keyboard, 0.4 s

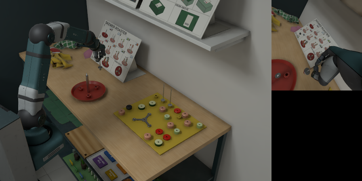R -205 859 1537, 3 100 6, 41 -6 91, 0, tips 17 36 106, 19 53 107, 7 44 67. Base. Camera 1081, 0 57 82, 100 0 0

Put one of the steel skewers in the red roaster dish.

> a30 f77 w15 q3
